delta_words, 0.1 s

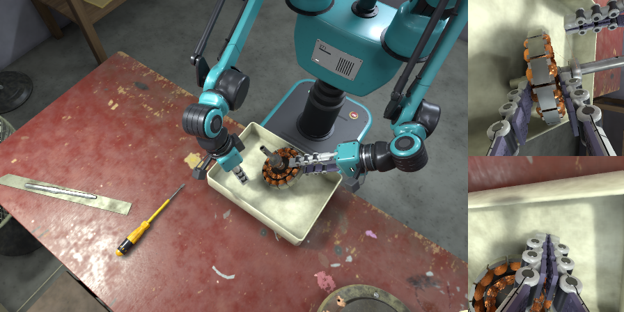R 27 780 356, 35 93 -7, -47 24 85, 0. L 178 751 377, -79 59 17, -58 -81 12, 31. Camera 830, 0 88 48, 100 0 0

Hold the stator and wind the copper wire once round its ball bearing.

R right 2 down 7 away 34 tipaway 4 cw 10 tipright 1 open 1 L right 0 tipaway 0 close 31
